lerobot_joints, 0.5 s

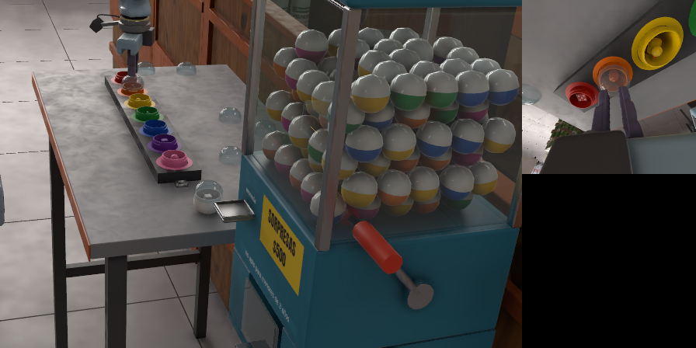R joints -47 44 -15 93 0 54 37, 504 337 77, -1 0 -100, -42 -91 1, 13. Torso joints 541. Base. Camera 111 -1442 703, 34 83 -43, 94 -34 8
{"j1.pos": -46.7, "j2.pos": 43.7, "j3.pos": -14.6, "j4.pos": 92.5, "j5.pos": -0.1, "j6.pos": 53.6, "j7.pos": 36.8, "grip.pos": 19, "t1.pos": 540.6, "forward.pos": 0.0, "left.pos": 0.0, "turn_left.pos": 0.0}

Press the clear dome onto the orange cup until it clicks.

{"j1.pos": -46.4, "j2.pos": 45.4, "j3.pos": -14.2, "j4.pos": 92.6, "j5.pos": 0.9, "j6.pos": 51.7, "j7.pos": 37.1, "grip.pos": 19, "t1.pos": 540.2, "forward.pos": 0.0, "left.pos": 0.0, "turn_left.pos": 0.0}
